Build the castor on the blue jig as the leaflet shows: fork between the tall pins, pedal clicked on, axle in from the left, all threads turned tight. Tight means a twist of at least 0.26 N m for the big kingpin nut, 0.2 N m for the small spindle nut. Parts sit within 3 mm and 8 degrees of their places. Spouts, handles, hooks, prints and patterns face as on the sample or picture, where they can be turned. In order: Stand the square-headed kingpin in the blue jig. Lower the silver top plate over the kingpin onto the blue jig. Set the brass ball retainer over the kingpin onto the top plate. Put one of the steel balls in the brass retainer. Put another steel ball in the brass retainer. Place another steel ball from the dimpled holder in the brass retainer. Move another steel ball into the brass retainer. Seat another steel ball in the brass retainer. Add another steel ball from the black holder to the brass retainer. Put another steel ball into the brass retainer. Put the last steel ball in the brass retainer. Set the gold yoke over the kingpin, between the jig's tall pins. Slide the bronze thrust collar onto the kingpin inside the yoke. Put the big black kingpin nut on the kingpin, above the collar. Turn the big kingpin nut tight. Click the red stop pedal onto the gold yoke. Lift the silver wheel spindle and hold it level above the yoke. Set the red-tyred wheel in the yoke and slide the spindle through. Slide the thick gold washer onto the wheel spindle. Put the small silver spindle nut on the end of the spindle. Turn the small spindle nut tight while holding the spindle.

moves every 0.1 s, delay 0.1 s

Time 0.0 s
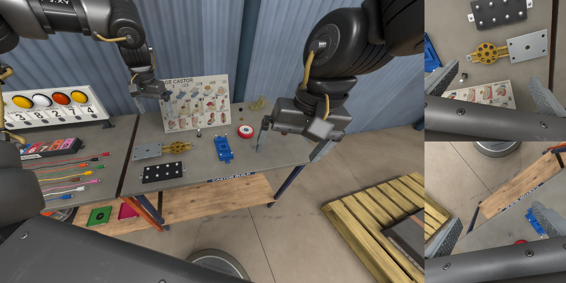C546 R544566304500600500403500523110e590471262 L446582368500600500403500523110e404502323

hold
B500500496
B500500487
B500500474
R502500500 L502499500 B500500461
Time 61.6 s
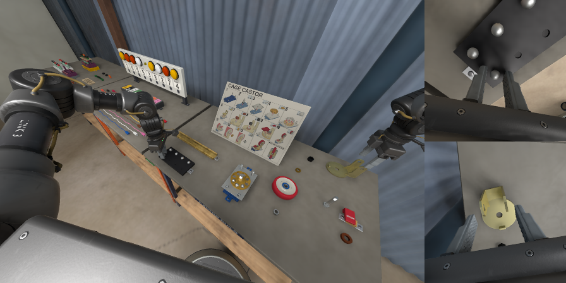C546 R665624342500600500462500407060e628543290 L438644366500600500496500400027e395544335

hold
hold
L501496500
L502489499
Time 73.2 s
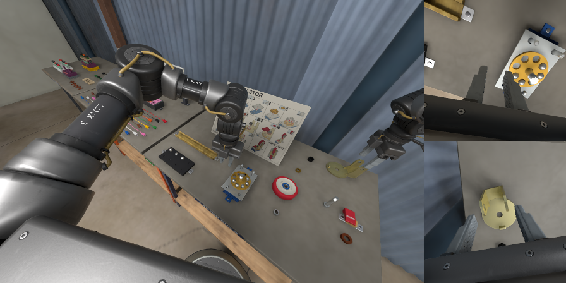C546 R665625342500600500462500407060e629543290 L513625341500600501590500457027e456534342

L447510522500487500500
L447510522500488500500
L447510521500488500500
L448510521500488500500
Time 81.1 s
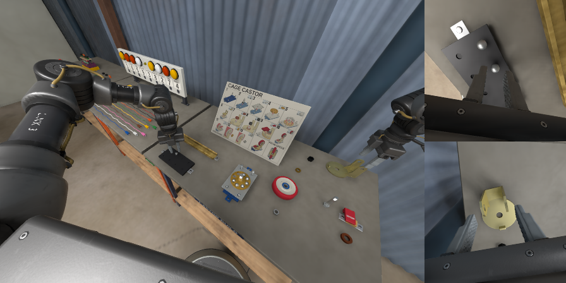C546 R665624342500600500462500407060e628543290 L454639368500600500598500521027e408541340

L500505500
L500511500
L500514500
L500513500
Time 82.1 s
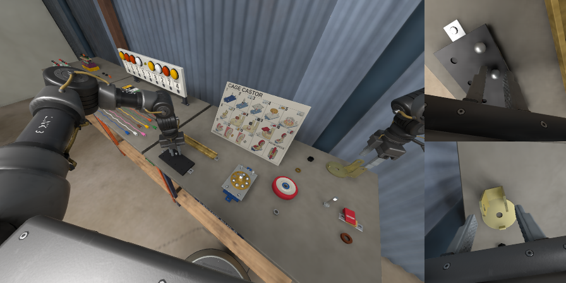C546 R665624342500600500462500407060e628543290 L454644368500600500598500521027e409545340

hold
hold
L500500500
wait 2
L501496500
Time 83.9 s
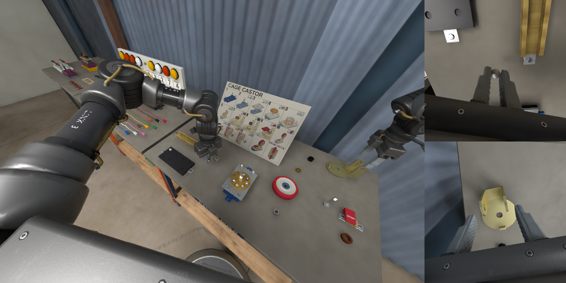C546 R665624342500600500462500407060e629543290 L499635349500600501581500558015e441542345

L552496478500487500500e551498492
L551497478500487499500e548503490
L549499479500487499500e546504488
L541504483500489499500e543501486
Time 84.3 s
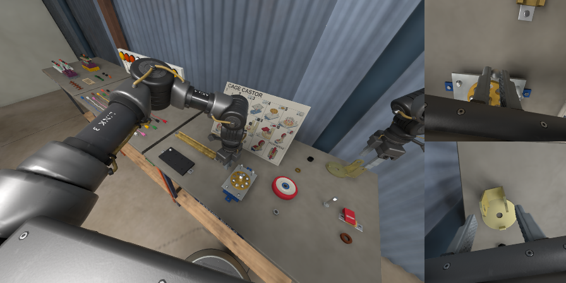C546 R665625342500600500462500407060e628543290 L521634341500600500569500573015e462541342

L528510488500492500500e531502489
L515513494e517505494
L505513498
L500509500
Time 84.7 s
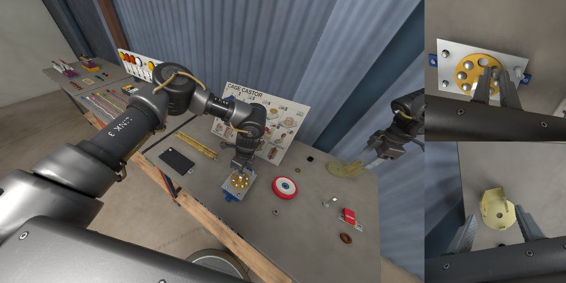C546 R665625342500600500462500407060e628543291 L531638336500600500562500579015e475542337

L499505500
hold
hold
hold
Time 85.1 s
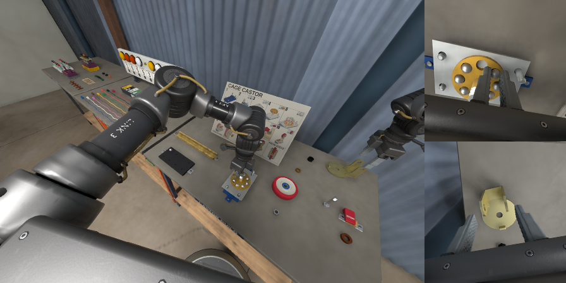C546 R665625342500600500462500407060e628543290 L531640336500600500562500579015e476544337

L499499500500500500510
L499499500500500500504
L500498500
L500492500
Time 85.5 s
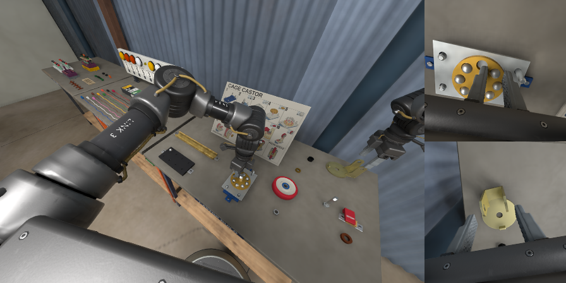C546 R665625342500600500462500407060e628543290 L531640336500600500562500579025e476544337

L496486502
L480484508
L463486516500502500508
L452492522500503500500
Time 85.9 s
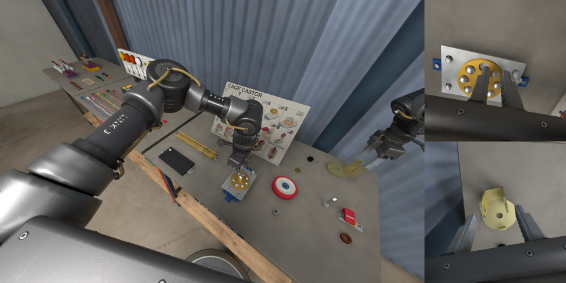C546 R665625342500600500462500407060e628543291 L526635339500600501562500578019e472541339

L448498523500503500500
L447500524500503500500e451494509
L449501523500503500500e452494506
L449501523500503500500e454495503
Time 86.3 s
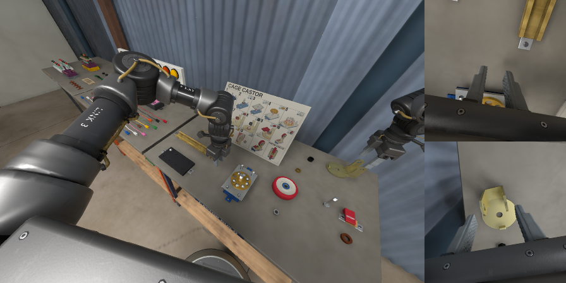C546 R665625342500600500462500407060e629543290 L505634348500600501565499576027e453538343

L448501523500503500500
L447500523500503500500
L447501523500503500500
L448501523500503501500
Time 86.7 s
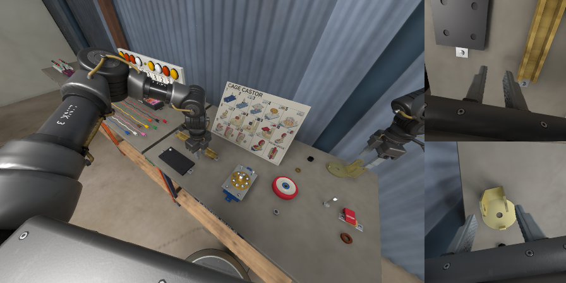C546 R665624342500600500462500407060e628543290 L484634357501600501569499573027e433536344

L448501524500503501500e464498494
L449501523500503500500e464496492
L448501523500502500500
L450503522500502500500
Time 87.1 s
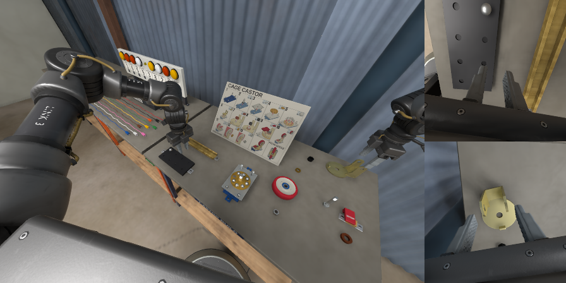C546 R665625342500600500462500407060e628543290 L462634367500600500572499570027e417535341

L453506521500503500500
L466509515e479513495
L481511509e488514498
L492508504
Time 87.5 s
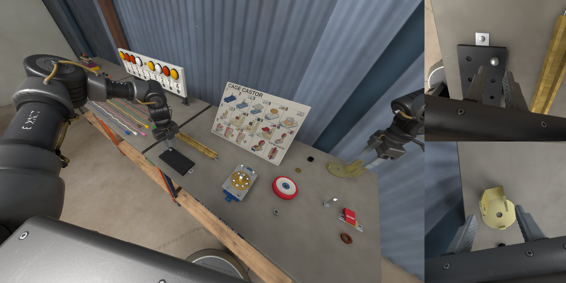C546 R665624342500600500462500407060e629543290 L446637374501600500574499567027e406538338

hold
hold
hold
hold
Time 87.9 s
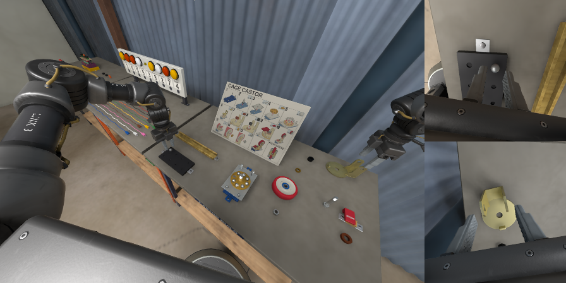C546 R665625342500600500462500407060e628543290 L445639375500600500574500568027e405540338

L500505500
L501511500500501501500
L501514500
L500513500
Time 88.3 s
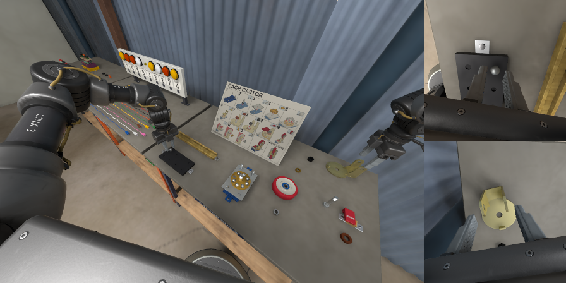C546 R665625342500600500462500407060e628543290 L445641375500600500574500567027e405542339

L499508499
hold
hold
hold
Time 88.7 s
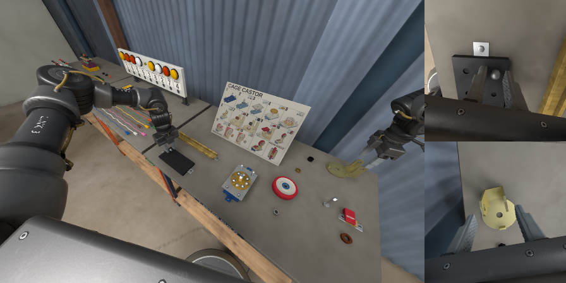C546 R665625342500600500462500407060e629543290 L445644375500600500574500567027e406544339

hold
L500500500500500500485
L500500500
hold
hold
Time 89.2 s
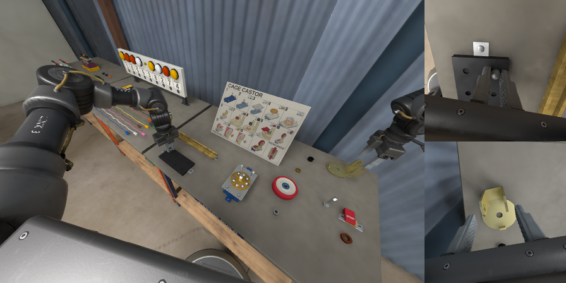C546 R665625342500600500462500407060e628543290 L445644375500600500574500567015e406544339

L502496499
L504489498500502500500
L515484492500507499500
L532484483499516499500
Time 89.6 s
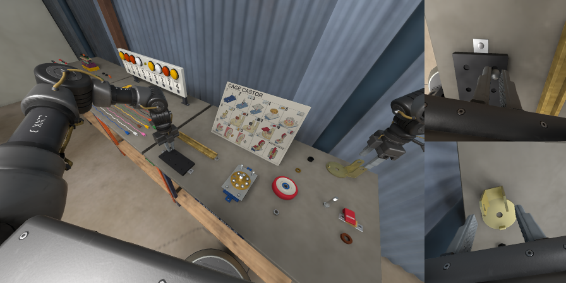C546 R665625342500600500462500407060e628543290 L446642374500600500576500565015e406543339

L545488477499523499500
L552492474499526498500
L553495473499526498500e531491507
L553496473499526498500
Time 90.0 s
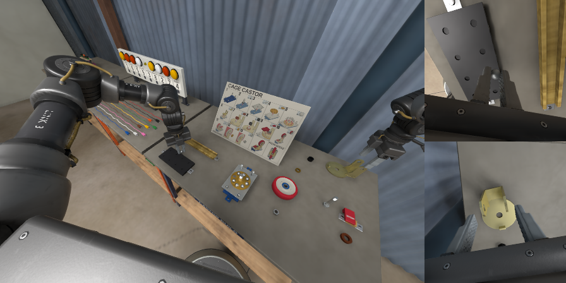C546 R665625342500600500462500407060e628543290 L465637365502600499592499538015e414539341

L553496473499527497500
L553496472499527497500
L552496472500526497500
L553496473500526497500e544494501
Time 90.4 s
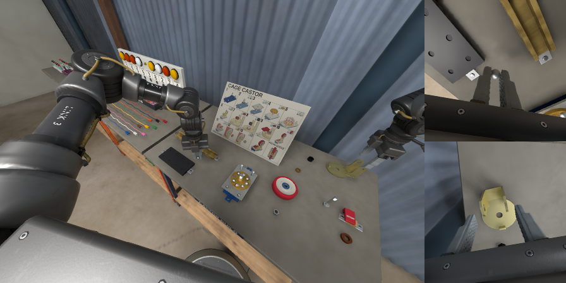C546 R665625342500600500462500407060e628543290 L487636354504600497600496501015e429537344

L553496473500526497500
L552495473500526497500
L553496472500526497500
L552498473501526497500
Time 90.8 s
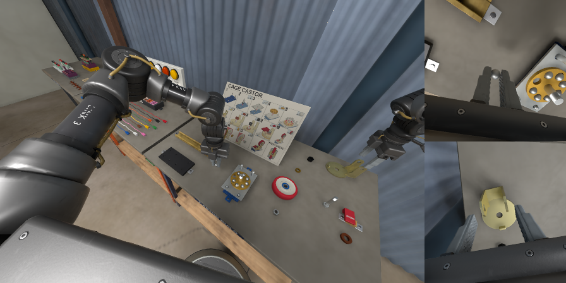C546 R665625342500600500462500407060e628543290 L508634343506600495593492464015e447535343

L544503477501522497500
L531510484500515498500
L518513491500508499500
L507513496500503499500
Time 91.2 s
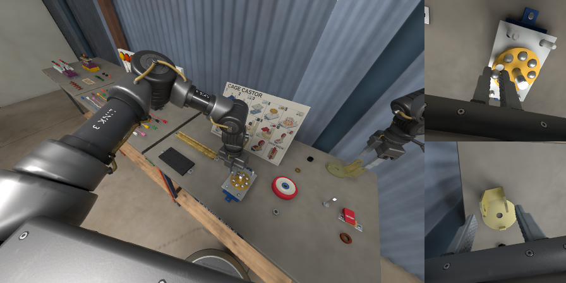C546 R665625342500600500462500407060e628543291 L524636334508600494580490440015e464537341

L501510499
hold
L499501500
hold
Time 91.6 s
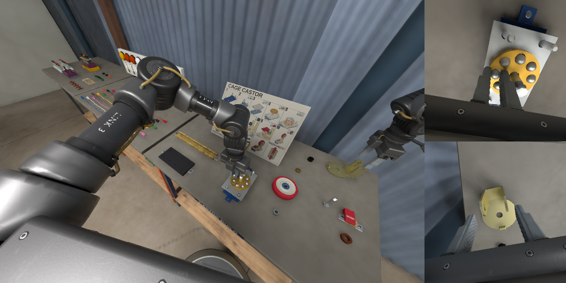C546 R665625342500600500462500407060e628543290 L526640334508599494579490439015e466540340

hold
R500505500
R501511500
R501520500
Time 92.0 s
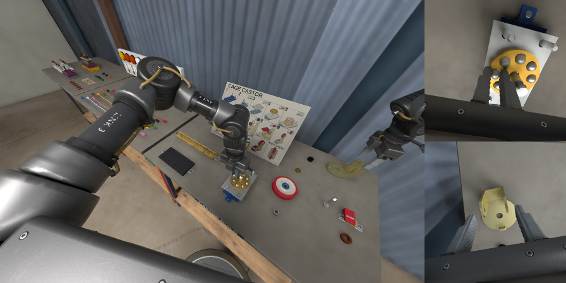C546 R665626342500600500462500407060e628544290 L526640334508599494579490439015e466540341

R501527500e499522504
R501532500e498526503 Le503497500
R501531499e497525504
R500523500
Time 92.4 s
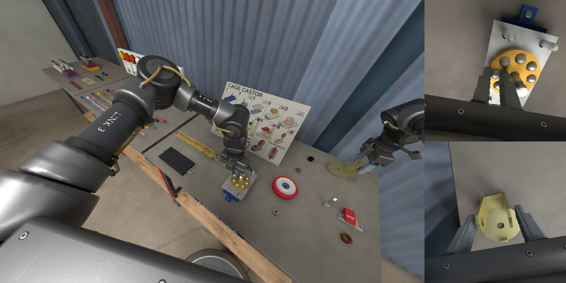C546 R665637341500600500462500407060e628551292 L525640334508599494579490439015e466540340

R499516500
R499508500
hold
hold
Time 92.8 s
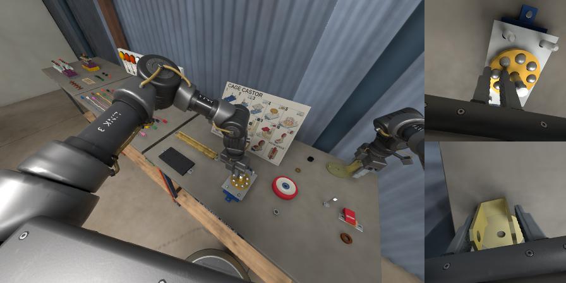C546 R665643342500600500462500407060e626557293 L526640334508599494579490439015e466539340

hold
R500499500501500500474 L500500500500500500504
hold
hold
hold
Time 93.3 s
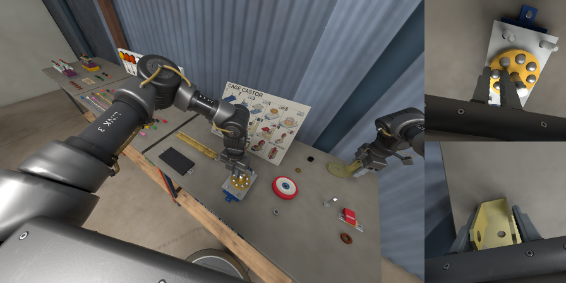C546 R665643342500600501462501407046e627557292 L526640334508599494579490439019e467539340

R500500500
hold
R499496500500500500500 L500496500
R497489500 L499489500
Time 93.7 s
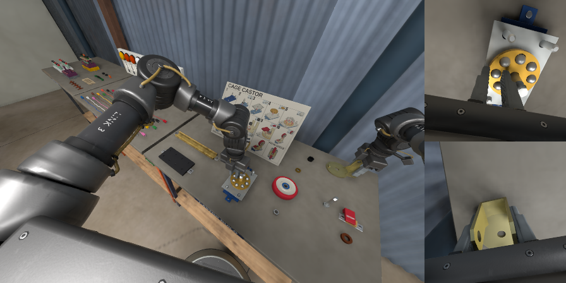C546 R665643341500600500462500407045e627557292 L526640334508599494579490439019e467539340

R486483500500496500500 L498477500500500499500
R469480498500491500500 L496464500500500497500
R453479498501487501500 L491454500498497492500
R446481498501485501500 L486451499495495483500
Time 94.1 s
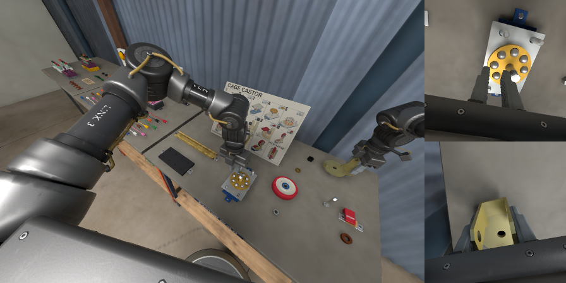C546 R657638341501600500470500405045e631550288 L525628334511599494579487439019e462533340

R444486499500484501500 L482453498492493475515
R442489499500483501500e501485496 L480455499489491470500e402507502
R443490499500483501500e498487500 L479457498487491469500e402518494
R444490498500484501500e494490505 L480456497487491468500
